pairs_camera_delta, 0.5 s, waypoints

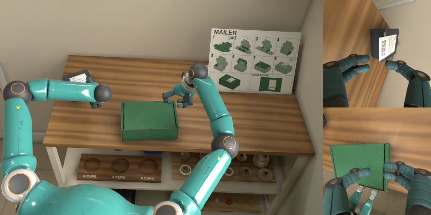R 50 -16 1514, -37 49 79, 93 14 35, 26, tips 0 -22 129, 12 21 131, -12 21 131. L -311 -67 1570, -38 -6 92, -24 -96 -16, 30, tips 0 25 129, 12 -22 130, -12 -23 130. Base. Camera 1234, 4 -67 -74

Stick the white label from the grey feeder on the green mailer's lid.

R: position x=+0 y=+0 z=+1 grip=+1 thumb thumb_x=+0 thumb_y=+1 thumb_z=+0 index index_x=+0 index_y=-1 index_z=+0 middle middle_x=+0 middle_y=+0 middle_z=+0 | L: position x=-17 y=+11 z=+35 rotation rx=+6.1 ry=-3.5 rz=-1.4 grip=-2 thumb thumb_x=+0 thumb_y=-2 thumb_z=+0 index index_x=+0 index_y=+1 index_z=+1 middle middle_x=+0 middle_y=+1 middle_z=+1 | base forward=+0 left=+0 turn_left=+0.0
